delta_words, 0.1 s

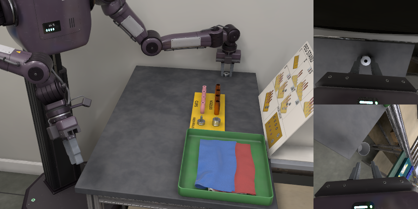R -234 661 812, 32 85 -42, 52 -53 -67, 31. L 330 761 1575, 2 100 9, 98 0 -18, 29. Base. Camera 1604, 0 51 86, 100 1 0

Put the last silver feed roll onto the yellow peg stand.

R right 0 tipaway 0 L up 2 near 1 close 29
